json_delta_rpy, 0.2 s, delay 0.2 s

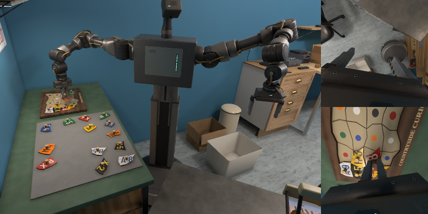R 70 -703 79, 0 0 -100, -80 60 0, 15. L 360 522 257, 0 0 -100, 0 -100 0, 110. Base. Camera 1286 155 718, -88 -12 -46, -16 99 4

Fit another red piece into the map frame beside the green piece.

{"right": {"position": {"x": -35.6, "y": -11.2, "z": -4.3}, "rotation": {"roll": -0.2, "pitch": 0.1, "yaw": -8.0}, "grip": 0.09}}
